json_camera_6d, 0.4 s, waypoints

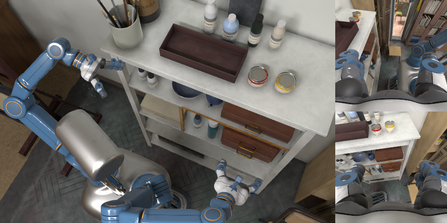R 234 210 1141, 47 -49 73, 83 53 -17, 102, tips 0 -62 117, 15 62 119, -15 62 119. L -214 -124 1308, 85 50 15, -39 80 -46, 115, tips 0 72 116, 15 -71 117, -15 -71 117. Camera 2871, -7 -39 -92
{"right": {"position": [0.234, 0.210, 1.141], "rotation": [0.303, -0.689, -0.659, 0.829, 0.532, -0.175], "gripper": 0.102, "thumb": [0.000, -0.062, 0.117], "index": [0.015, 0.062, 0.119], "middle": [-0.015, 0.062, 0.119]}, "left": {"position": [-0.214, -0.124, 1.308], "rotation": [0.350, -0.333, -0.876, -0.389, 0.799, -0.459], "gripper": 0.115, "thumb": [0.000, 0.072, 0.116], "index": [0.015, -0.071, 0.117], "middle": [-0.015, -0.071, 0.117]}}

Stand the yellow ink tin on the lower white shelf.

{"right": {"position": [0.307, 0.149, 1.173], "rotation": [0.431, -0.691, -0.580, 0.787, 0.602, -0.132], "gripper": 0.101, "thumb": [0.000, -0.065, 0.116], "index": [0.015, 0.065, 0.117], "middle": [-0.015, 0.065, 0.117]}, "left": {"position": [-0.214, -0.124, 1.308], "rotation": [0.350, -0.333, -0.876, -0.389, 0.798, -0.459], "gripper": 0.115, "thumb": [0.000, 0.072, 0.116], "index": [0.015, -0.071, 0.117], "middle": [-0.015, -0.071, 0.117]}}
